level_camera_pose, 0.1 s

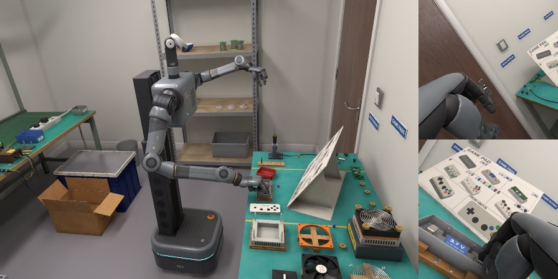R 195 877 1186, 52 85 -5, 83 -52 -19, 0, tips 23 44 81, 24 49 124, 6 44 75, -13 40 67. L 309 555 1937, 31 90 -30, -78 42 47, 7, tips 16 -29 124, 25 -63 125, 6 -44 75, -13 -40 67. Base. Camera 910, -3 44 90, 100 8 0
R549719546552585495583448481000t500500500i500500500m500500500r500500500 L577639734531590470422542547007t500500500i500500500m500500500r500500500 B500500500

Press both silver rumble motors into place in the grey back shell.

R549716545551586495584449481000i500496499r500499501 L578639734531590470422542547007i500501500
